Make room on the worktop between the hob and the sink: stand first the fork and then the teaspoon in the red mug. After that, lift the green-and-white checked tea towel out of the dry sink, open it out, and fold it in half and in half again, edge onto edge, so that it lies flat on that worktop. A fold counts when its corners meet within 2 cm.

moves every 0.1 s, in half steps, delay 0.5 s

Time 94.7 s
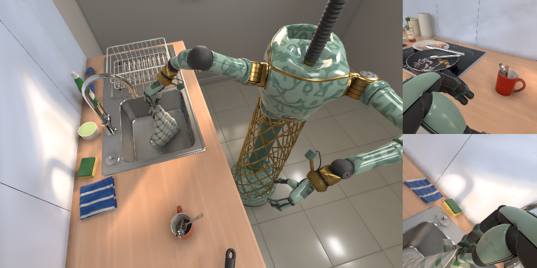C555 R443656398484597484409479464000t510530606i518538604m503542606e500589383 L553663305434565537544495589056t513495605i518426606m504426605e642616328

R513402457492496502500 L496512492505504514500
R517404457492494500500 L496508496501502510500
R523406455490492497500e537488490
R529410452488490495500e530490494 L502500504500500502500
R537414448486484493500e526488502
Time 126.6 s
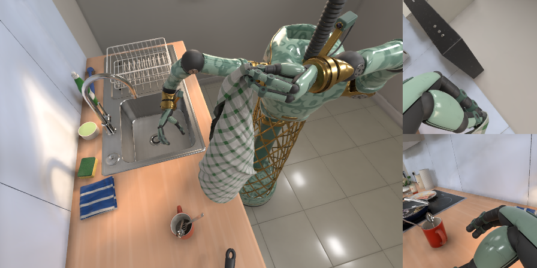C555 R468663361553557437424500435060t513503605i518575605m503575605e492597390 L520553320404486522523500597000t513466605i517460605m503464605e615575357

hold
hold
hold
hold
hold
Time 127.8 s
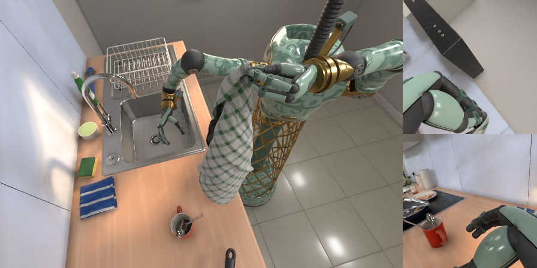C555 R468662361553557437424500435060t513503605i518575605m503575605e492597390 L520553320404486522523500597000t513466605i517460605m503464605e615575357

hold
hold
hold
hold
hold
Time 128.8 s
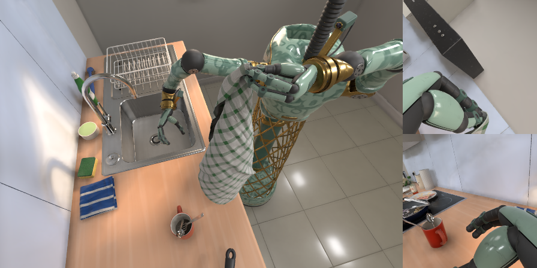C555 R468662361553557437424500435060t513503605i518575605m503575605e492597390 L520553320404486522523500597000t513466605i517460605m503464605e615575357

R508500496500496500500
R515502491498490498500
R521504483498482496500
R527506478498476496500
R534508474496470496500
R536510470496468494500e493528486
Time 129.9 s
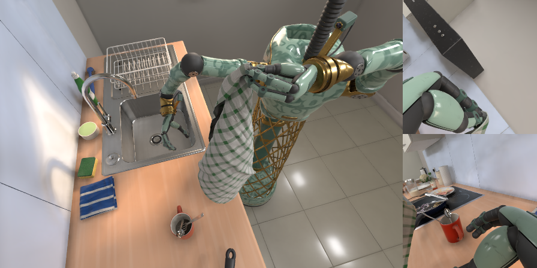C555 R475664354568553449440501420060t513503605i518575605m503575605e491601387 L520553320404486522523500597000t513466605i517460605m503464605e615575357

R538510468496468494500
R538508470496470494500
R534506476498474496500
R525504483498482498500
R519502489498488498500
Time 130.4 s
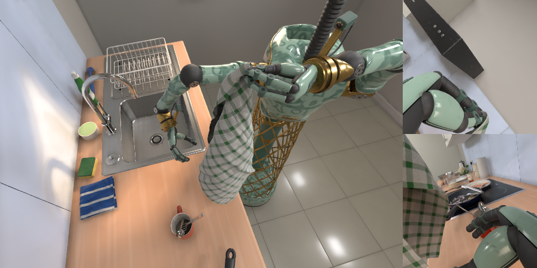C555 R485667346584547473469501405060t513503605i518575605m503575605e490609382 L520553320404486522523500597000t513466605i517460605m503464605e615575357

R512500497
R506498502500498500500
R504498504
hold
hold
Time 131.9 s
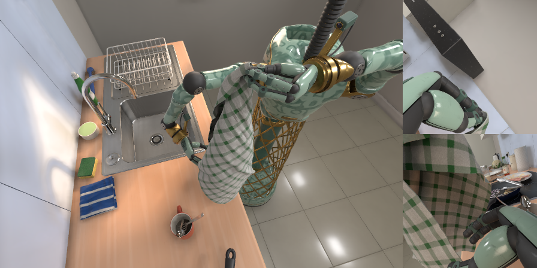C555 R503669343590542491490500401038t513513605i518563605m503563605e493607378 L520553320404486523523500597000t513466605i517460605m503464605e615575357

hold
Ri500501500
Rt500502500i500498500m500499500
R504500502t500506500i500495500m500496500
Rm500496500
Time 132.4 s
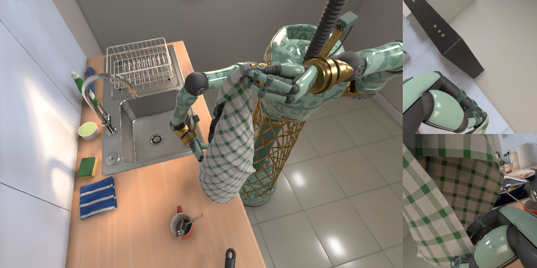C555 R509671343590542491490500401031t513518605i518561605m503561605e494607376 L519553319404486522523500597000t513466605i517460605m503464605e615575357

Rt500506500i500495500m500496500
Rt500505500i500495500m500496500
Rt500505500i500495500m500496500
Rt500505500i500495500m500496500
Rt499505500i500495500m500496500
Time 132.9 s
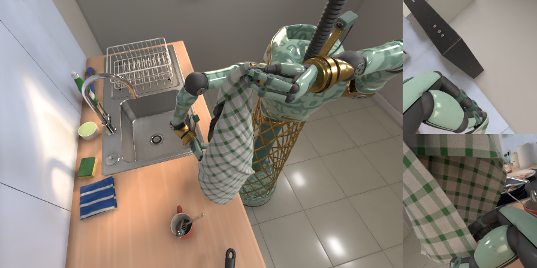C555 R509671343590542491490500401026t513521605i518559605m503559605e494607375 L520553320404486522523500597000t513466605i517460605m503464605e615575357

Rt499505500i500495500m500496500
Rt500505500i500495500m500495500
Rt500506500i500494500m500495500
Rt500506500i500494500m500495500
Ri500494499m500495500
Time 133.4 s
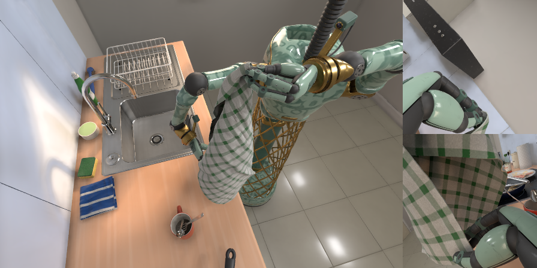C555 R509671343590542491490500401012t513528605i518551605m503553605e494607376 L520553320404486522523500597000t513466605i517460605m503464605e615575357

Rt500507499i500493498m500495500
Rt500506499i500493498m500494500
Rt500504499i500495499m500493499
Ri499498499m500492498
Rt500515496i499494498m500495497
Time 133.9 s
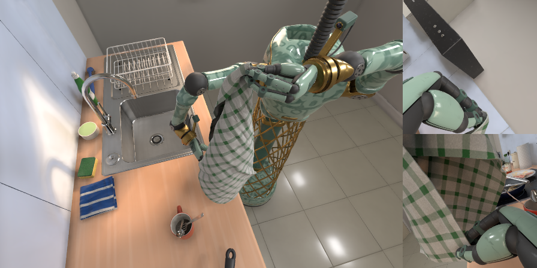C555 R509671343590542491490500401000t513533606i518545606m503547606e494607375 L520553320404486522523500597000t513466605i517460605m503464605e615575357

Rt502524493i498489496m501494496
Rt503531488i498485493m501491495
Ri498484493
Rm501490495
hold
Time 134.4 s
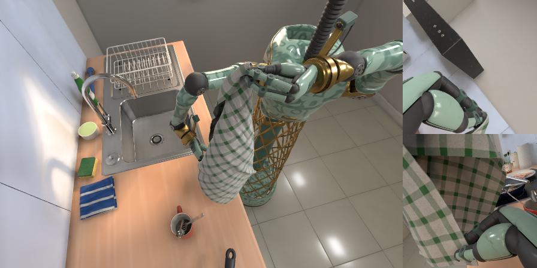C555 R509671343590542491490500401000t512531606i518543606m503543607e494607376 L520553320404486522523500597000t513466605i517460605m503464605e615575357

hold
hold
hold
hold
hold
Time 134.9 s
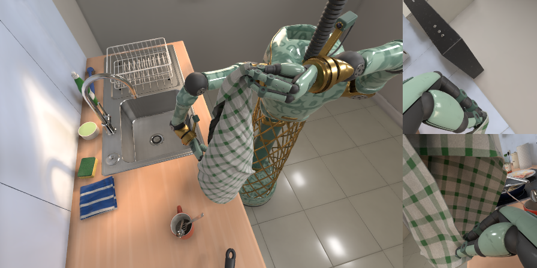C555 R509671343590542491490500401000t513534606i518544606m502541606e494607376 L520553320404486522523500597000t513466605i517460605m503464605e615575357

hold
hold
hold
hold
hold
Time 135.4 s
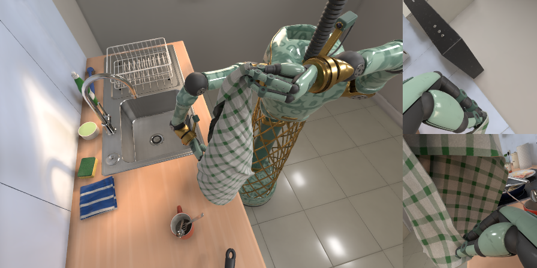C555 R509671343590542491490500401000t513534606i518544606m502541606e494607376 L520553320404486522523500597000t513466605i517460605m503464605e615575357

R496490504500502504500 L508502504498500498500
R488480507502502508500 L512502503496500494500
R481470511503504512500 L516502503494500492500
R475460513505506514500 L518502503493500488500
R465450514507506518500 L522502503491502483500
R457442515507506520500 L526502504489502481500
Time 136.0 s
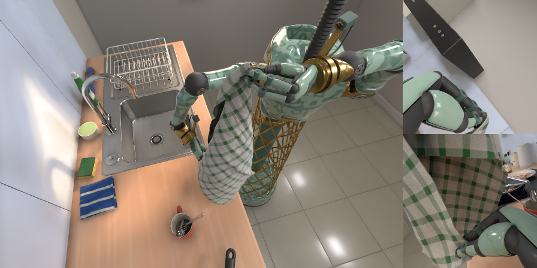C555 R509671343590542490489500401000t513534606i518544606m502541606e494606376 L520553320404486523523501597000t513466605i517460605m503464605e615575357

R453438517507508522500 L526502504487502481500
R453436519507508524500e526462504 L526502504487502479500
R451434519509508525500 L526504504487502479500
R451434517509508525500 L524504501485502479500
R451436519507508524500 L524506503485502477500
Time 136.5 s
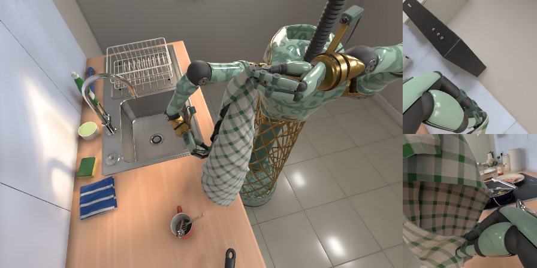C555 R500661345583555488484503401000t514534606i518544606m502541605e499594379 L523554319403500524524504597000t513466605i517460605m503464605e619577353

R451438519507508524500 L526508504487502477500
R451438519508510527500 L526512504487502479500
R451438521508510529500e510492503 L526518504485502477500
R453438523508510529500e504496502 L530524502485502475500
R453440523508510529500 L530530502485504475500
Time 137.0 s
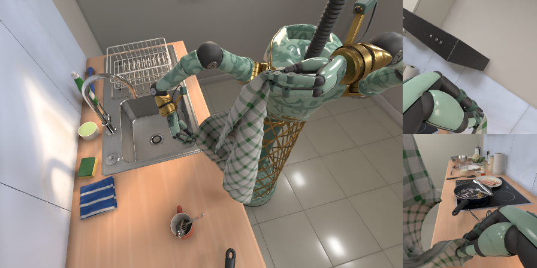C555 R484643350566574487476505403000t514535606i518544606m502541605e506583382 L529555319406522524527512596000t513466605i517460605m503464605e621578351

R450442525510510529500 L530538502483504475500
R450444527510510531500 L528548502483502475500
R450448529510510533500 L530558502484502473500
R452450531510512533500 L530566504482502471500
R456456531508512531500 L530572502482502473500e524498499
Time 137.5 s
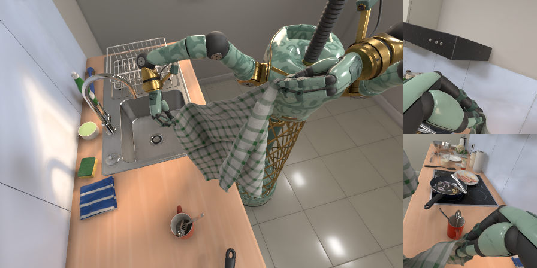C555 R469626355544589489466505406000t514535606i518544606m502541605e509579384 L536561319414546521532517593000t513466605i517460605m503464605e624577350

R458462530508510531500 L530576502483502475500e524498501
R462464528510510531500 L528576502485502475500
R464468528508510529500 L526572502487502475500
R468472524507508524500 L524562501489502479500
R475478521507506520500 L520552501491502483500
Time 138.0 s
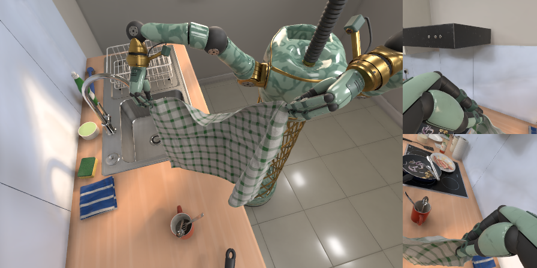C555 R453612363515599495455502411000t514535606i518544606m502540605e508579389 L543577318429569513539523589000t513466605i517460605m503464605e633577350

R483484515505504514500 L514538503493502486500
R491488509503504510500 L512526503495500490500
R498494508
R504498504 L506504502
hold
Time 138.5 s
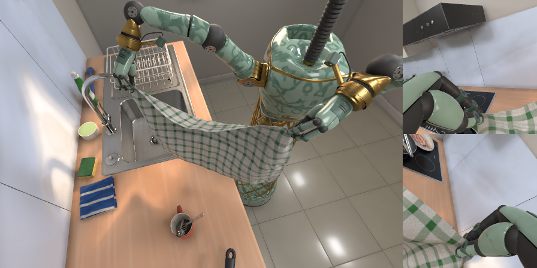C555 R441603370489599502448496415000t514535606i518544606m502540605e506579391 L550597318446584505546525585000t513466604i517460605m503464605e639577350

L504500502
hold
hold
R506502502 L502500502
R506504504 L502498500
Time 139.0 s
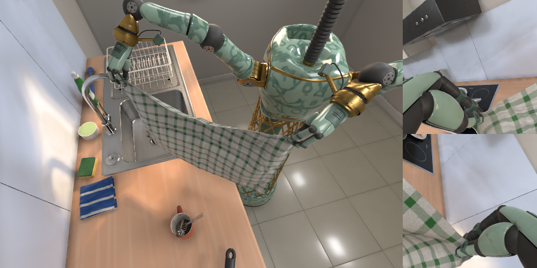C555 R438601371483598505446495416000t514535606i518544606m502540605e506579391 L551602317451587502548525584000t513466604i517460605m503464605e639577351

hold
L504500502
hold
hold
hold
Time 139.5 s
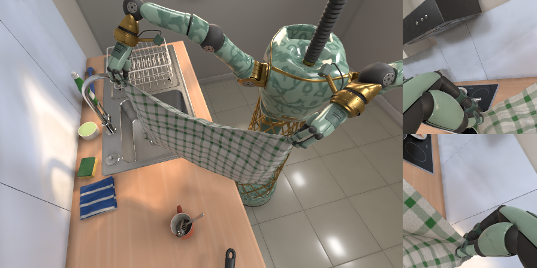C555 R438601371483598505446495416000t514535606i518544606m502540605e506579391 L551602317451587502548525584000t513466604i517460605m503464605e639577350

hold
hold
hold
hold
hold
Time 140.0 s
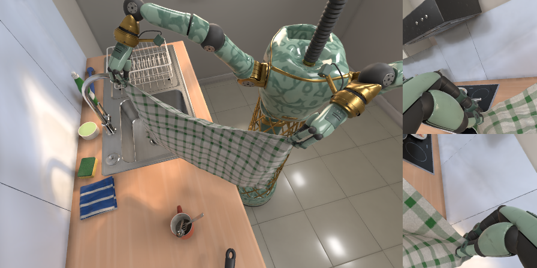C555 R438601372483598505446495416000t514535606i518544606m502540605e506579391 L551601317451587502548525584000t513466604i517460605m503464605e639577350

hold
hold
hold
hold
hold
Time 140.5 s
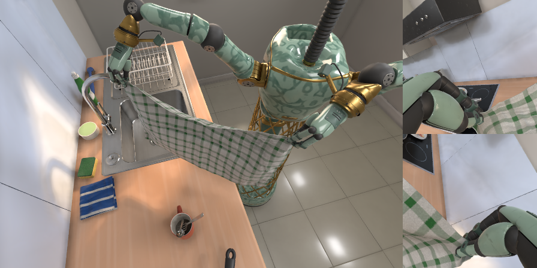C555 R438601372483598505446495416000t514535606i518544606m502540605e506579391 L551601317451587502548525584000t513466604i517460605m503464605e639577350

hold
hold
hold
hold
hold
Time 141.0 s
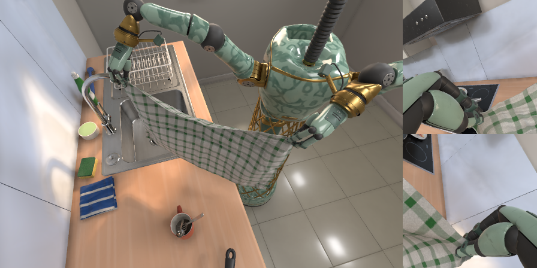C555 R438601372483598505446495416000t514535606i518544606m502540605e506579391 L551601317451587502548525584000t513466604i517460605m503464605e639577350

R506502502 L504502502
R506512502e494520494 L504512502e492512500
R506528502e492538494 L504528502e492528500
R504542500e496544496 L502542502e492540498
R504552500e500540494 L502552502e494542496
R506546502e500540496 L504548504e494540498
R506538502e496544498 L506540504e494540498
R506536504e494544500 L506536502e494542496
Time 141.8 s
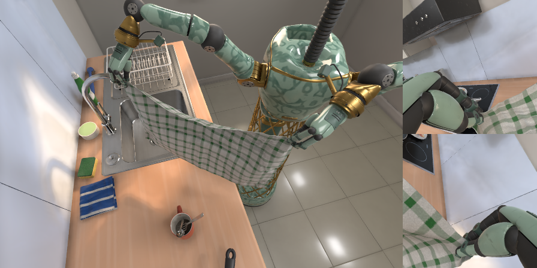C555 R438603372483598505446495416000t514535606i518544606m502540605e506582390 L551604317451587502548525584000t513466604i517460605m503464605e638580351

R506536504e494544500 L504536502e492542496
R504538502e494544500 L504538502e492542498
R504534502e492546502 L504532502e492540498
R504520502e488540505 L502520502e492534498
hold
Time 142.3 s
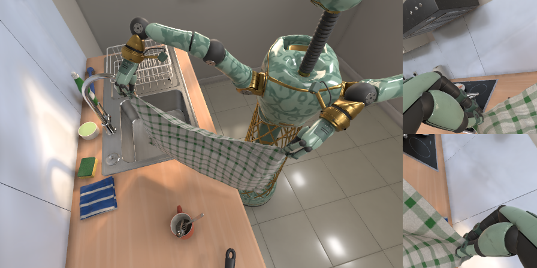C555 R438616371483598505446495416000t514535606i518544606m502540605e507593390 L551616317451587502548525584000t513466604i517460605m503464605e639591351

L504500504
hold
hold
hold
hold
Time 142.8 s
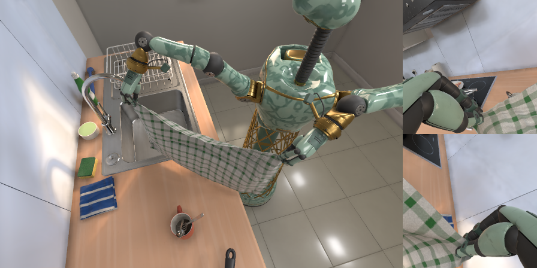C555 R438624371483598505446495416000t514535606i518544606m502540605e506602391 L551624317451587502548525584000t513466604i517460605m503464605e638599351

R500510498496500502500 L502510496498500500500
R496522494492498504500 L501522490494500500500
R493532488488498507500 L497534482492498502500
R489542481483498509500 L494542474492498502500
R486546473481496509500 L490546467490498501500
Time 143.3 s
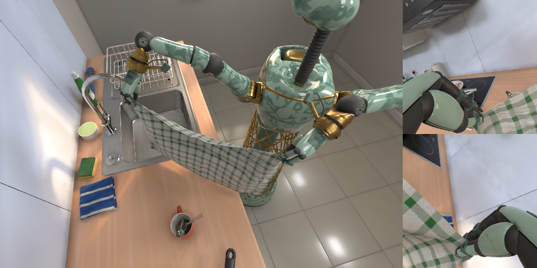C555 R438624372483598505446495416000t514535606i518544606m502540605e506602391 L551624317451587502548525584000t513466604i517460605m503464605e638599351

R484546465481496509500 L486546463490498501500
R484548463481496509500 L482546463490498499500
R484548463481496509500e480518493 L482546461490496501500
R484548467482498507500 L484548465492498502500
R486548467484498507500 L486552467492498502500
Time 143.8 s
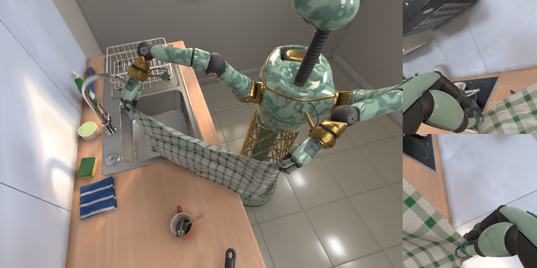C555 R435632367478597494448483416000t514535606i518544606m502540605e508601389 L549632311450587497547530583000t513466604i517460605m503464605e635600349

R488550469486498505500 L488552467492498502500
R490552471488498505500 L488552469494498502500
R490554469488496505500 L488554469494498502500
R490554471488496505500 L488556471492498500500
R488554471488498505500 L488554471492498500500
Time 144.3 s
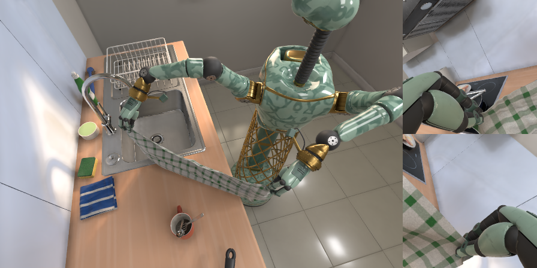C555 R429646356472593476453465419000t514535606i518544606m502540605e504604389 L544645300450586488545537581000t513466605i517460605m503464605e626604345

R488554473488498505500e466552494 L488554473492498502500
R493556482486498505500e468554498 L493558482490498503500
R500560494484498505500e469554510 L500562494490498503500
R511556515486498503500 L511560515486500503500
R522550535486500501500 L520554533484500503500
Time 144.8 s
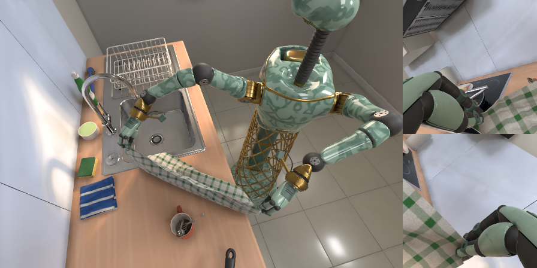C555 R425661346468588465457454423000t514535606i518544606m502540605e496613391 L539660290450585482544542579000t513466605i517460605m503464605e621618335

R527546546486500501500 L525548544484500505500
R527544548486498501500 L525544548482500505500
R527544548486498499500 L523544547482500503500
R525546546488500499500 L523548545484502503500
R524550542488500499500 L522552541486502505500e506558500
